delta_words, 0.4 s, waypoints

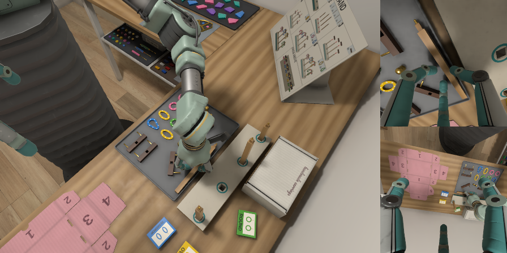R -290 254 167, 0 100 0, 87 0 50, 142, tips 0 -82 147, 71 41 147, -71 41 147. L -8 660 262, 0 100 0, 78 0 -63, 30, tips 0 23 147, 20 -12 147, -19 -12 147. Base. Camera 690, -3 86 52, 100 3 0

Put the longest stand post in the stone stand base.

R right 0 tipaway 0 L left 8 down 6 away 6 tipaway 0 open 1i500500500m500500500 B500500500
